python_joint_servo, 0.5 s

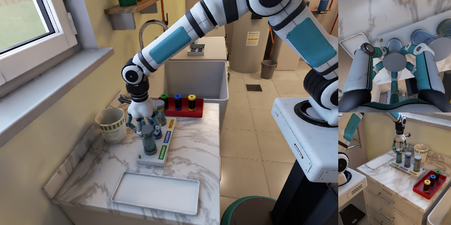R joints 0 37 87 0 56 169, 662 -4 153, 0 0 -100, -98 -19 0, 55, tips 0 -35 147, 34 -11 146, 20 30 146, -21 28 146, -33 -11 147. Torso joints 847. Base. Camera 479 557 650, 12 -80 -59, -99 -9 -8
arm.servo_j([0.009, 0.641, 1.520, 0.000, 0.982, 2.943])
arm.gripper.move(0.055)
arm.move_thumb(0.000, -0.035, 0.147)
arm.move_index(0.034, -0.011, 0.146)
arm.move_middle(0.020, 0.030, 0.146)
arm.move_ring(-0.021, 0.028, 0.146)
arm.move_little(-0.033, -0.011, 0.147)
torso.move(0.847)
base.move(0.000, 0.000, 0.000)

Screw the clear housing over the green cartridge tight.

arm.servo_j([0.009, 0.642, 1.518, 0.002, 0.986, 2.641])
arm.gripper.move(0.067)
arm.move_thumb(0.000, -0.040, 0.147)
arm.move_index(0.040, -0.013, 0.146)
arm.move_middle(0.024, 0.034, 0.146)
arm.move_ring(-0.025, 0.034, 0.146)
arm.move_little(-0.039, -0.013, 0.146)
